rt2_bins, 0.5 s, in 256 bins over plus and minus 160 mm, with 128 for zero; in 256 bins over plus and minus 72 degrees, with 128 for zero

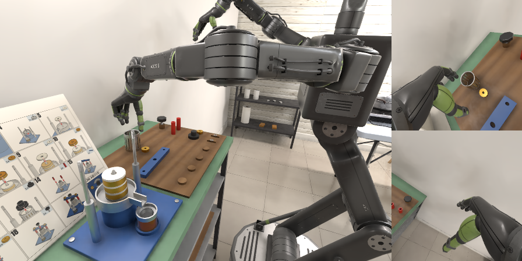R 548 -221 415, 0 0 -100, 100 0 0, 96, tips 15 -12 123, 21 106 124, 4 106 125, -13 107 122, -28 104 102. L 634 273 134, -2 0 -100, -95 30 1, 80, tips 15 1 124, 24 -94 126, 7 -94 126, -10 -40 66, -22 -39 60. Base. Camera 193 816 416, 32 -85 -41, -93 -37 4

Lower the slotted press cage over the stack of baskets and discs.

0 128 127 128 128 128 128 0 128 128 128 128 128 128 128 128 128 128 128 128 128 128 128 158 98 109 127 128 124 42 128 128 128 128 128 128 128 128 128 128 128 128 128 128 128 128 128 128
